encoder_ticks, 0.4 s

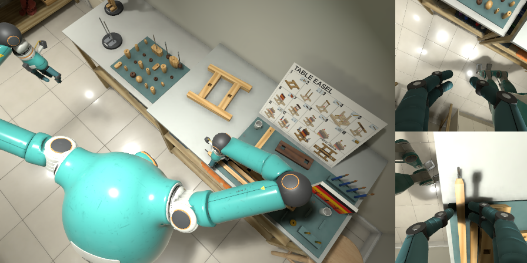R joints -32 125 40 141 -89 58 -88, 301 -281 50, 1 -1 -100, 92 -40 1, 26, tips 0 -22 145, 12 21 146, -12 21 146. L joints 81 121 -37 110 -59 104 -67, 341 441 302, 0 0 -100, 0 -100 0, 30, tips 0 25 146, 12 -23 147, -12 -23 147. Torso joints 417. Base. Camera 22 -297 1102, 33 13 -93, 32 -95 -2
1686,3475,2504,3649,1040,2705,1052,26,0,-22,145,12,21,146,-12,21,146,2972,3422,1629,3303,1376,3230,1290,30,0,25,146,12,-23,147,-12,-23,147,417,0,0,2048

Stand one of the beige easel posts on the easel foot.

1644,3511,2483,3640,987,2652,1083,26,0,-22,145,12,21,146,-12,21,146,2972,3421,1629,3303,1376,3230,1290,30,0,25,146,12,-23,147,-12,-23,147,417,0,0,2048
